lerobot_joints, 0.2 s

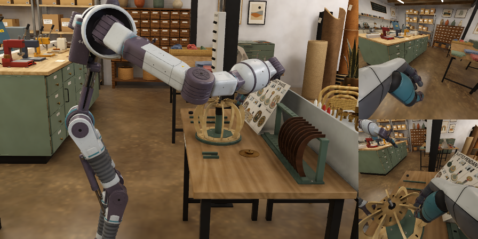R joints 70 47 -52 81 109 -89 -32, 656 -249 1010, -50 13 -85, 34 94 -6, 1, tips 20 46 154, 31 66 153, 6 70 156. L joints 95 107 -101 130 28 -91 162, 403 721 1061, 52 33 -79, 47 -88 -5, 14, tips 22 -41 153, 34 -75 155, 9 -75 154. Torso joints 532. Base. Camera -136 -1840 1437, 28 92 -29, 96 -28 2
{"right_j1.pos": 69.8, "right_j2.pos": 47.1, "right_j3.pos": -51.6, "right_j4.pos": 80.6, "right_j5.pos": 108.8, "right_j6.pos": -89.1, "right_j7.pos": -32.0, "right_grip.pos": 1, "right_thumb_x.pos": 20.0, "right_thumb_y.pos": 46.3, "right_thumb_z.pos": 153.5, "right_index_x.pos": 31.0, "right_index_y.pos": 66.3, "right_index_z.pos": 153.3, "right_middle_x.pos": 6.4, "right_middle_y.pos": 69.9, "right_middle_z.pos": 155.5, "left_j1.pos": 95.0, "left_j2.pos": 106.7, "left_j3.pos": -100.7, "left_j4.pos": 129.6, "left_j5.pos": 28.3, "left_j6.pos": -91.0, "left_j7.pos": 162.4, "left_grip.pos": 11, "left_thumb_x.pos": 21.6, "left_thumb_y.pos": -40.8, "left_thumb_z.pos": 153.0, "left_index_x.pos": 33.8, "left_index_y.pos": -74.8, "left_index_z.pos": 154.8, "left_middle_x.pos": 8.6, "left_middle_y.pos": -74.9, "left_middle_z.pos": 154.3, "t1.pos": 531.8, "forward.pos": 0.0, "left.pos": 0.0, "turn_left.pos": 0.0}

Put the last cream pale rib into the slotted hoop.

{"right_j1.pos": 69.7, "right_j2.pos": 47.1, "right_j3.pos": -51.6, "right_j4.pos": 80.6, "right_j5.pos": 108.7, "right_j6.pos": -89.1, "right_j7.pos": -32.0, "right_grip.pos": 0, "right_thumb_x.pos": 20.7, "right_thumb_y.pos": 53.1, "right_thumb_z.pos": 151.7, "right_index_x.pos": 30.4, "right_index_y.pos": 62.3, "right_index_z.pos": 151.8, "right_middle_x.pos": 6.4, "right_middle_y.pos": 68.1, "right_middle_z.pos": 154.7, "left_j1.pos": 95.0, "left_j2.pos": 106.7, "left_j3.pos": -100.7, "left_j4.pos": 129.6, "left_j5.pos": 28.3, "left_j6.pos": -91.0, "left_j7.pos": 162.4, "left_grip.pos": 11, "left_thumb_x.pos": 21.7, "left_thumb_y.pos": -40.9, "left_thumb_z.pos": 153.0, "left_index_x.pos": 33.1, "left_index_y.pos": -74.8, "left_index_z.pos": 154.9, "left_middle_x.pos": 8.4, "left_middle_y.pos": -74.2, "left_middle_z.pos": 154.2, "t1.pos": 531.8, "forward.pos": 0.0, "left.pos": -0.1, "turn_left.pos": 0.0}
